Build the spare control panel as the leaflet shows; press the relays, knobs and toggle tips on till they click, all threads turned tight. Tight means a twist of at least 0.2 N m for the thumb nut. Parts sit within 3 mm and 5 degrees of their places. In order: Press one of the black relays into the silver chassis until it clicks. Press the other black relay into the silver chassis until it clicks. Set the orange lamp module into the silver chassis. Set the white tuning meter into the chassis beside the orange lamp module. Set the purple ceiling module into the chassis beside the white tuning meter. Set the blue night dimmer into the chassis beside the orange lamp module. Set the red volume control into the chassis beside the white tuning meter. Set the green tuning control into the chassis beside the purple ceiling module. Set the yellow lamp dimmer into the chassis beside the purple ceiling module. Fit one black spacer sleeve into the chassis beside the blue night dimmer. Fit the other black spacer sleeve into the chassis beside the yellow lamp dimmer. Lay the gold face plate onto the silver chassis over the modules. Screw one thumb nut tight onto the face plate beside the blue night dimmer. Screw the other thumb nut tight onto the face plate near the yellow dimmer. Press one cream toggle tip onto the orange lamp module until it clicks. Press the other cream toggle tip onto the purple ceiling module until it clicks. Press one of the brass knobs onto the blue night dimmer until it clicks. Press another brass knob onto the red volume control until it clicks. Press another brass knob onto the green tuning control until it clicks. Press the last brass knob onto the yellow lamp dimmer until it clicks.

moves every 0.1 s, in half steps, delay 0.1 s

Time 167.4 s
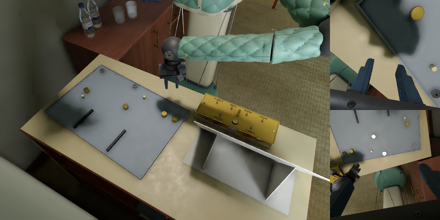C555 R446579412500600500415500553110e385540522 L505688412500600500401500484038e616594376

L394498547500472500500
L392496546500474500500
L398500545500478502500e384522507
L402500544500482502500
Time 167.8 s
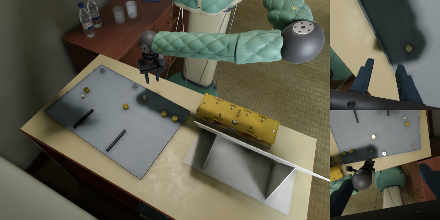C555 R446579412500600500415500553110e385540522 L482688421501600500406501465038e591597376

L418508536500488502500
L435516531
L459518518
L478518511e466518509
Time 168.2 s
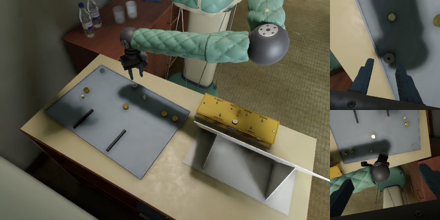C555 R446579412500600500415500553110e385540522 L466691428500600500409500458038e576602379

L493514505
L500508502500500500500
hold
hold
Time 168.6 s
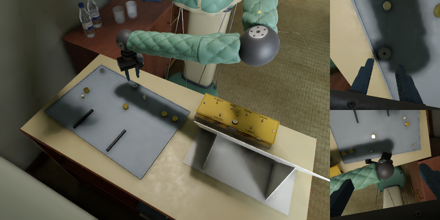C555 R446579412500600500415500553110e385540522 L464694429500600500409500458038e574603379

hold
hold
L504496501
L506496499
hold
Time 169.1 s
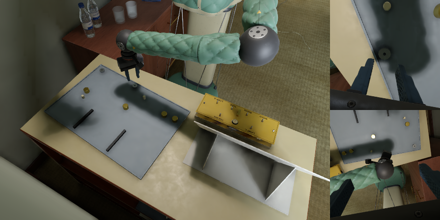C555 R446579412500600500415500553110e385540522 L464694429500600500409500458038e574602379

L506498501
hold
hold
L502506500
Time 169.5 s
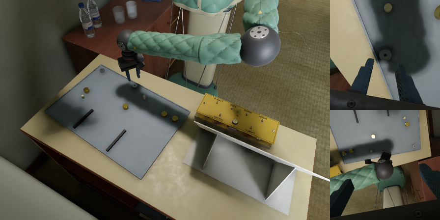C555 R446579412500600500415500553110e385540522 L464694429500600500409500458038e574603379

L502518500
L502538500
L502550500e489532506
L504550503
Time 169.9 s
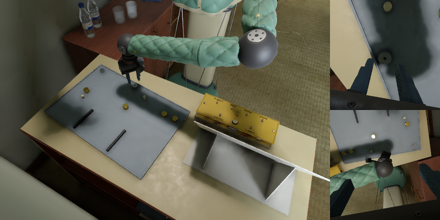C555 R446579412500600500415500553110e385540522 L464700428500600500409500458038e574605380

L502542500
L502528500
L504516501
hold
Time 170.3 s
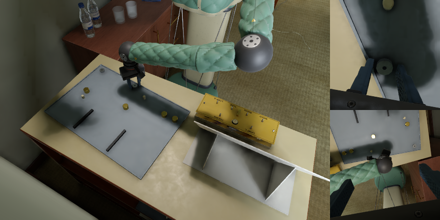C555 R446579412500600500415500553110e385540522 L464708428500600500409500458038e573611381

hold
hold
L502498502500500500462
hold
hold
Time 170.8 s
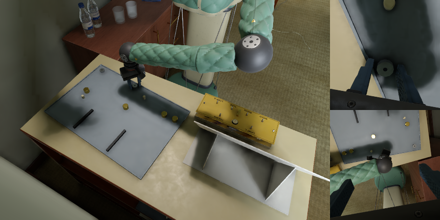C555 R446579412500600500415500553110e385540522 L464709429500600500409500458038e573611381

L502496500
hold
hold
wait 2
L502488500
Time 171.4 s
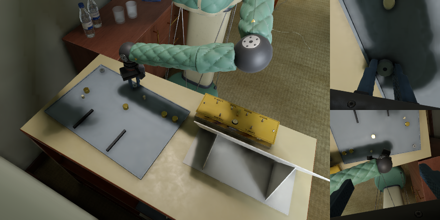C555 R446579412500600500415500553110e385540522 L464709429501600500409500458026e573611381

L502474500
L502454500e503482496
L504440501e503468494
L506436501
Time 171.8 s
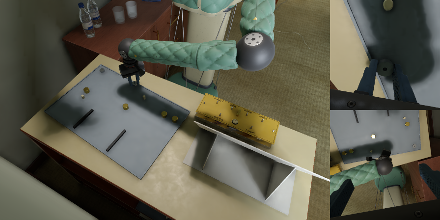C555 R446579412500600500415500553110e385540522 L464701428500600500409500458026e574606380

L508442499
L519452495500498500500
L530458486
L543468482500496500500
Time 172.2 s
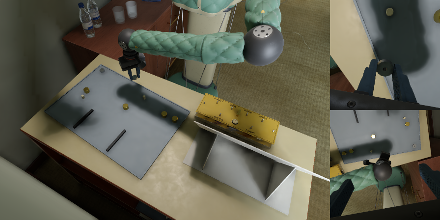C555 R446579412500600500415500553110e385540522 L468690427500600500410500457026e579601378

L552474478500494500500e550486491
L565482473500492500500e562486491
L574486469500488500500e578494492
L586494465500482500500e592498494
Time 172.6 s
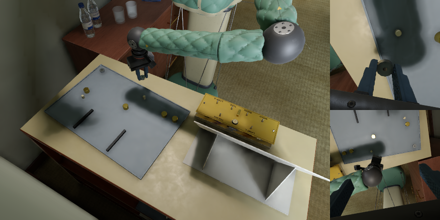C555 R446579412500600500415500553110e385540522 L478687422500600500412500453026e588597376

L595496460500478500500e597500499
L600498456500472500500e607500502
L602498455500470498500e610502507
L604498455500468498500e609502513
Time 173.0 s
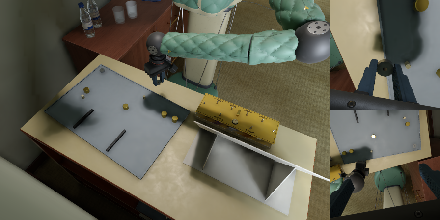C555 R446579412500600500415500553110e385540522 L501686412500600500423500436026e616596376

L604498455500468500500e608500518
L602498457500468500500e608500522
L602496455500468498500e607498526
L602496457500468498500e600500531
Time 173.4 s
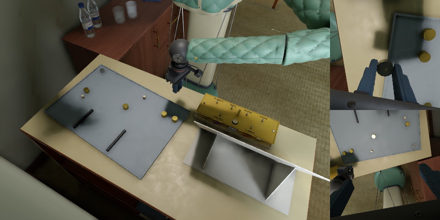C555 R446579412500600500415500553110e385540522 L522687402500600500440500420026e642595381

L600496456500468500500e600496535
L599498458500468500500e595496539
L600498456500468498500e593500542
L600496456498468498500e590500546
